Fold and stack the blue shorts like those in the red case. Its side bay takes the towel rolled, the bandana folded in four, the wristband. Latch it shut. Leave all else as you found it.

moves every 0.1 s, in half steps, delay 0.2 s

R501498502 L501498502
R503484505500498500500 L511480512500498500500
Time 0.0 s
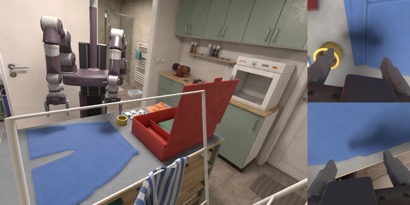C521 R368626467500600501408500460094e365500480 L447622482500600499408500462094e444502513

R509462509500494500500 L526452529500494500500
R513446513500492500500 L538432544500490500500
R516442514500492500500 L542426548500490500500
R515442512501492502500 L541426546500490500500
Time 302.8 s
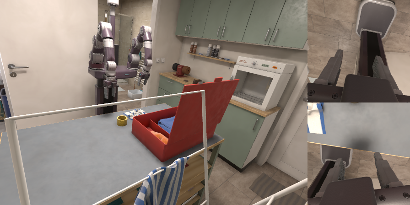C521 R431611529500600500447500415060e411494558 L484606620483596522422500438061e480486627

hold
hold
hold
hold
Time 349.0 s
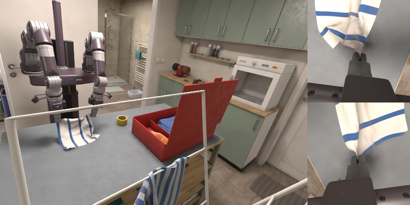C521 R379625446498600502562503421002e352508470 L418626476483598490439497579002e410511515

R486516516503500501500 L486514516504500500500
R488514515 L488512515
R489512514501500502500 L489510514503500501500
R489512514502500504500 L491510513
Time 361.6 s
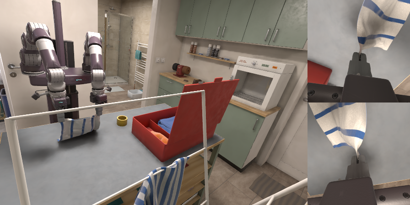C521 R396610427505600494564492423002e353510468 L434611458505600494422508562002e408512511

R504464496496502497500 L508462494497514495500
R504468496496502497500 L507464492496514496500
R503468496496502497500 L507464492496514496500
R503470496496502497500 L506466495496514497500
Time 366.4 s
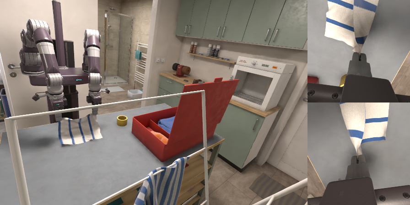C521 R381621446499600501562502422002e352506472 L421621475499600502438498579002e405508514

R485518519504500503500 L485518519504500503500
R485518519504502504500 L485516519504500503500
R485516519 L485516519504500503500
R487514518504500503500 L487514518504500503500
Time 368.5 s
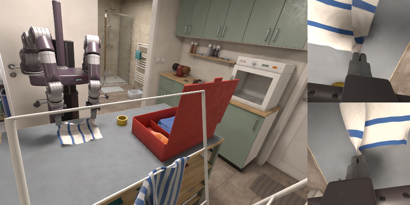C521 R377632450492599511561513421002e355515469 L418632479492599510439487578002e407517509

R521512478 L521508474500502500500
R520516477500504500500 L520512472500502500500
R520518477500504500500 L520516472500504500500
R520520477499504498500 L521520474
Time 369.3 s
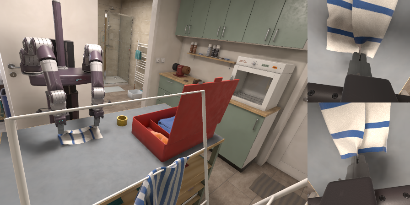C521 R386639440492599511557514419002e359527464 L427638468492599512442486580002e411530504

R510522488496502497500 L511524486497500499500
R508522489495500498500 L510524488496500497500
R507520492494500496500 L509522491494500496500
R506520495496500496500 L507522492493500495500
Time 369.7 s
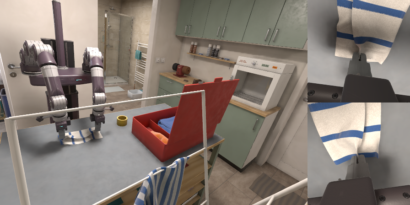C521 R389644436493599511557513419002e360534462 L430644463492599511443486581002e412539503

R504518496496500496500 L505518493493500495500
R504516496496500496510 L504516496496500496510
R504508494494500496500 L504510496494500496500
R505502493493500495517 L505502493493500495512
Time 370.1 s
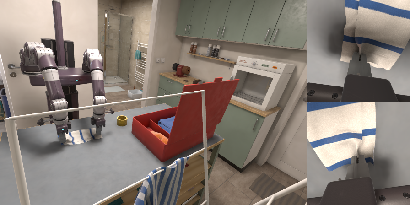C521 R390649435495600507557509419002e361538461 L432649461495600507443492582002e413543502

R507498492 L507498492
R506498490497500499512 L507498492499500498512
R506498490 L506498490
R508498489500500500510 L508498489498500501510
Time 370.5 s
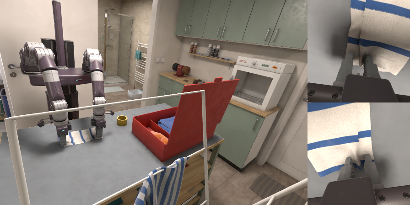C521 R391650433498600503558504418024e361539461 L433650459498600503443496582024e413544502

R507498492 L507498492
R505498493 L505498493
hold
hold
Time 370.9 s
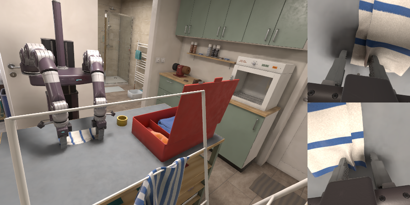C521 R393650430498600503558504418046e361541461 L435650457498600503442496582046e413546502

hold
hold
R502498499 L502498499
R504498496 L504498496
R505498493 L505498493
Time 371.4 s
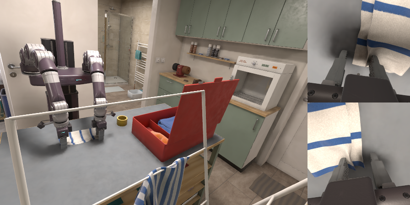C521 R394650430498600503558504418046e361541461 L435650456498600503442497582046e413547502

R505498493 L504500494
R504498494 L504498496
R504498494 L504498496
R505498493 L504498494
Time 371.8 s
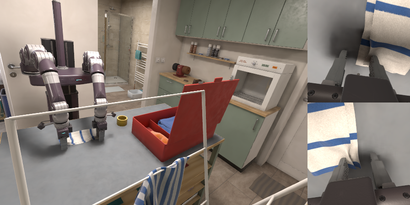C521 R395650428498600503558504418046e361543460 L436650454498600503442496582046e414549502

R504498496 L504498494
R504498496 L506498495
R504498494 L506498495
R501498497
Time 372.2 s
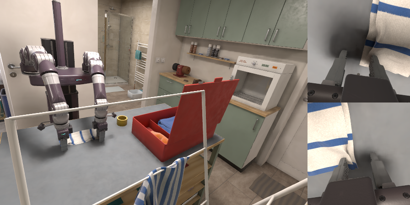C521 R396651426498600503558504418046e361545460 L437650453498600503442496582046e414552502

hold
hold
hold
R500484500499502498500 L502480499499500498500
R502472499 L504462496499498498500
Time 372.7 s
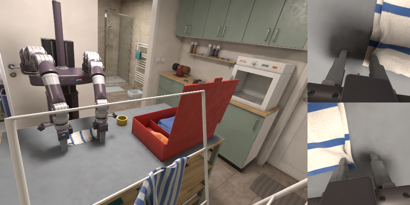C521 R397650425498600503558504418046e361546460 L438650452498600503442497582046e414554502

R502466499497502499500 L504454498499494498500
R500466500497502499500 L504458503499490498503
R500470500497508499500 L505460506497484499500
R499476503500516500500 L504462509500480500500
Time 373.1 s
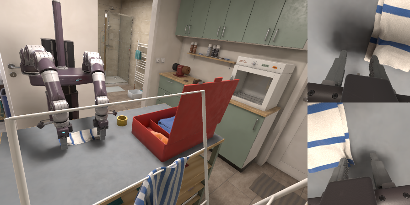C521 R397646425499600502557503418046e361542460 L439644451499600502441498581046e414548502

R498478505500522500500 L503464514500476500500
R497476504500524500500 L504466521500476500503
R496476506500524500500 L504466525500474500500
R493476508500526500500 L503464528499474498503
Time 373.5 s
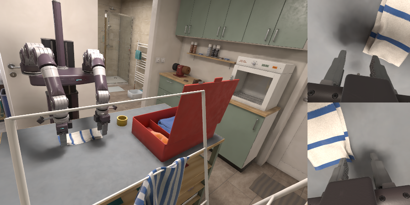C521 R397641425499600501548502412046e360537461 L440637452499600501430499571049e415540503

R492478511500526500500 L503466532502472499500
R492478511497528499500 L504468534502472499500
R492482511498528501500 L503470537500470500500
R490484512500528500500 L503470537500470500505
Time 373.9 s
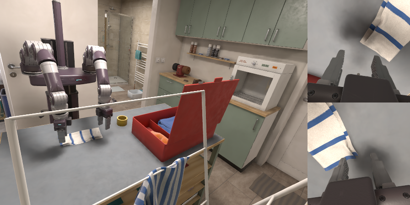C521 R396636426500600501530501405046e359532461 L441630458500600500417500556055e415530506

R490484512500530500500 L505470536500470500500
R490486512500530500500 L505470536502470499500
R491490513500530500500 L505470536502468499500
R491492513500530500500 L504472534500466500505
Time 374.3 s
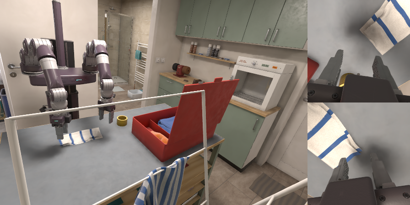C521 R395633428500600500509500400046e358527463 L443624465500600500407500536060e416521511

R491496513500530500500 L504472534500466500500
R492498511500532500497 L504472534500466500503
R492498511500534500500 L503474537502466499500
R490498512500534500500 L502476535503468501500
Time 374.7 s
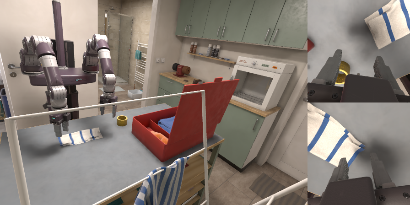C521 R393632431500600500486500401046e358524464 L444618472500600499401500512065e416513516

R490498512500534500500 L504476534501468502500
R492498511500532500500 L504476534500468500505
R493500513500530500500 L502478535500470500500
R491500513500530500500 L502480535502470499500
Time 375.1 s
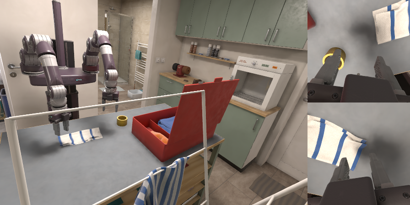C521 R391632433500600500462500408043e357522465 L445613479500600500401500487068e416507521

R492500511500528500500 L503482532502472499500
R492500511500528500500 L502482530500472500504
R492500511500526500500 L502484530500474500500
R494500510499526498500 L502484530500476500500
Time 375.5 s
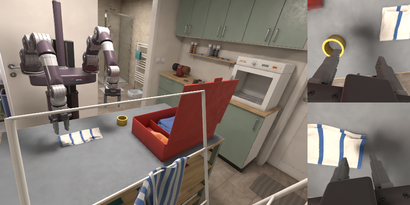C521 R390632435500600500442500419043e357521466 L446609486500600500406500466073e416502525

R493500508499524498500 L503486528500478500500
R493500508502522499500 L502488526503478501503
R493500508502520499500 L501490524503480501500
R493502508500518500500 L499492521500482500500
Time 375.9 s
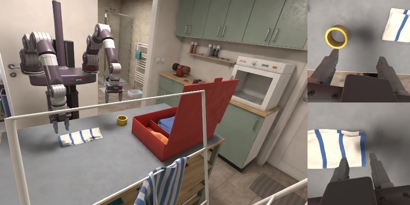C521 R389632437500600499427500431043e357520466 L447606492500600499414500449077e416498530

L498494514
R497498504500504500500 L498496505500496500500
R499498503
hold
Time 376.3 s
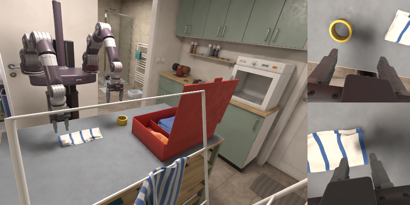C521 R388633438500600500419500441043e357520467 L447604497500600500421500439080e416496532

R498500501
R498506501500498500500
R496512500501498497500
R496520500503498496500
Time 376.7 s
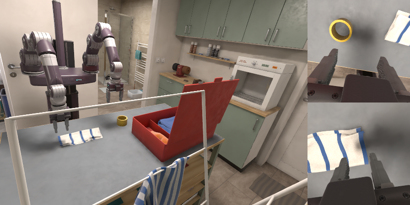C521 R388633438500600500419500441043e357520467 L447604496500600500421500438080e416496532

R496524500503498496500
R496528500503498496500
R494530501503498496500
R496530500503498496500
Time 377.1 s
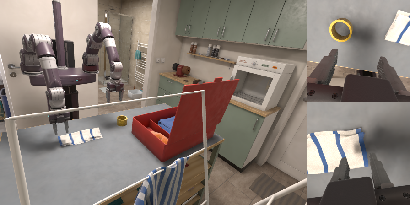C521 R388637438502600502420502440043e357523465 L447604496500600500421500438080e416496532

R498532501503498496500
R498532501501498497500
R496532502 L499498503
R498528501
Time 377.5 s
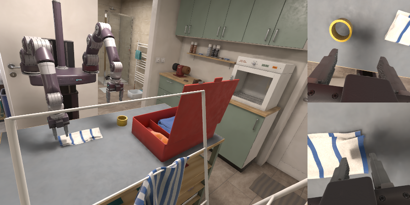C521 R387644438504600504421506439043e357528463 L447604496500600500421500438080e416496532

R499522503499500498500
R499512503
R498502501499500498494
R501498502
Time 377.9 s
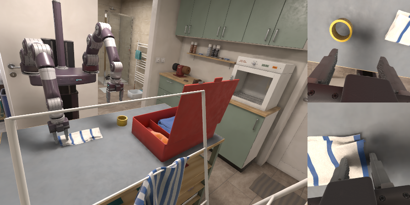C521 R387651438505600504421506439043e358534462 L448604497500600500421500438080e416496532

R502498504502500499494
R504498503
R504498503501500497496
R503498505501500497500
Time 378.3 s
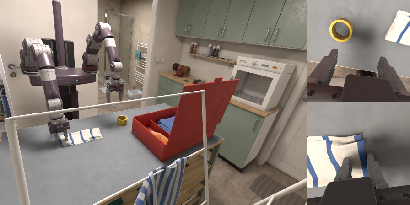C521 R387651438505600504421507439033e358534462 L447604497500600500421500438080e416496532

R500498504501500497496
R502498504503500496500
R502498504503500496496
R502498504
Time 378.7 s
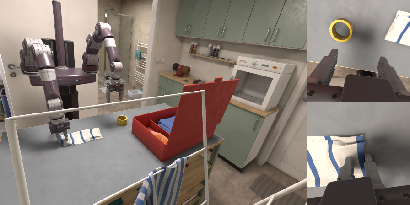C521 R388651439507600505422509439025e358534462 L447604497500600500421500438080e416496532

R502498504503500496496
R503498505
R503498505502500499496
hold
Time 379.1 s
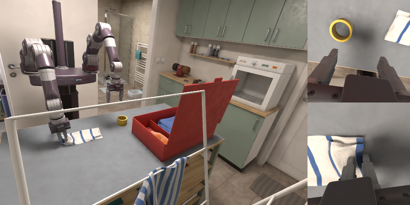C521 R389651439509599507422511439017e358534461 L448604497500600500421500438080e416496532

R502498504500500500494
R502498504500500500494
R502500504
R502500504
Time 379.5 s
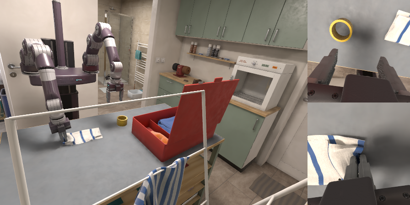C521 R390651440509599508422512439006e358534462 L447604497500600500421500438080e416496532

R502498504
R503490505498500501500
R506482508
R509478509498500501495
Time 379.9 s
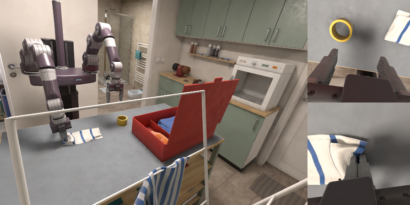C521 R390651440509599508422512439006e358534462 L447604497500600500421500438080e416496532

R509478509498502501500
R508476507497502504500
R509474509
R512476510497500504500
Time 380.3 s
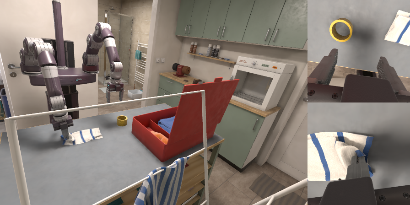C521 R392647442508599506421511439002e359531464 L448604497500600500421500438080e416496532

R512476510497500504500
R513476512497502504500
R513476513497502504500
R516474514496502504500
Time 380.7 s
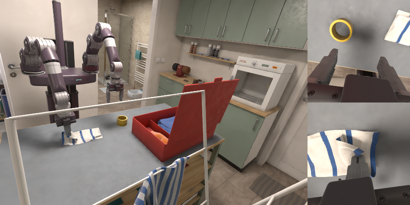C521 R395642443506600504421507439002e361527467 L448604497500600500421500438080e416496532

R519474515496502506500
R520474517496502506500
R521476519495502507500
R523476520495502507500
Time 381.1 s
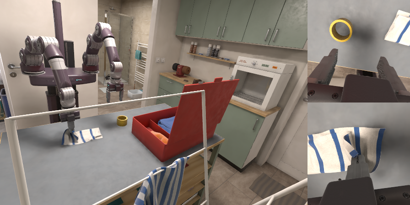C521 R398637446502600502420503440002e363524471 L448604497500600500421500438080e416496532

R526478521495502507500
R524484521496502506500
R522490518496502504500
R514494511497502504500
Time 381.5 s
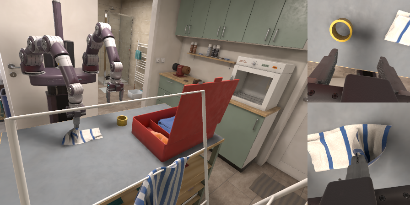C521 R404632450497600498419496442002e366523476 L448604497500600500421500438080e416496532

hold
R496500502
hold
hold
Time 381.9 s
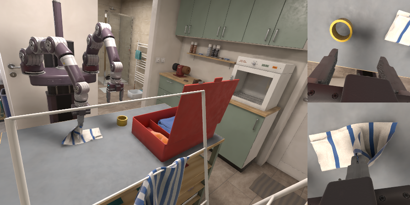C521 R408631452494600496418493443002e369523479 L448604497500600500421500438080e416496532

hold
R492502497499500498500
R487506493501498497500
R483508488503498496500
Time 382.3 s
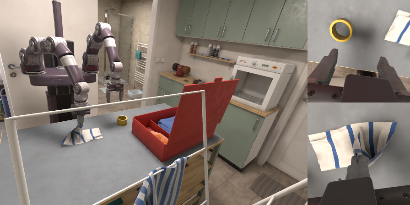C521 R407631452494600496418493443002e368523479 L448604497500600500421500438080e416496532

R479508486503498496500
R474512484503498496500
R474514484501498497500
R473516482501498497500
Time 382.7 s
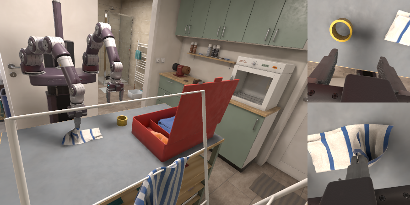C521 R404633450497600498419496441002e367524476 L448604497500600500421500438080e416496532

R473518482503498496500
R473520482503498496500
R471520483503498496500
R471522483501498497500
